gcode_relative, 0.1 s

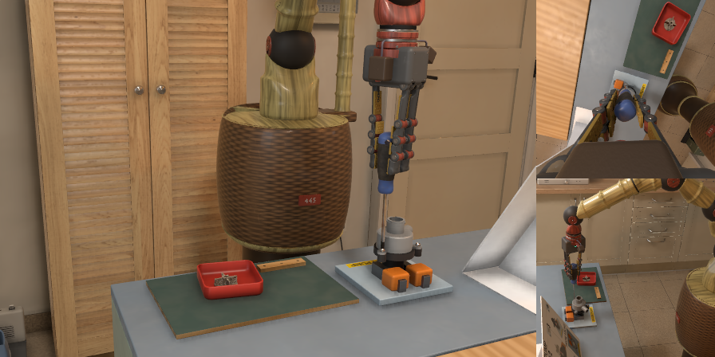R 699 -79 236, 0 -1 -100, -91 -41 0, 32. Base. Camera 1520 -568 445, -91 32 -26, 32 95 2

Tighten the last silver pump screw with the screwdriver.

G91 G1 X-0.8 Y0.3 Z0.0 A0.0 B0.1 C-12.6 S21.0
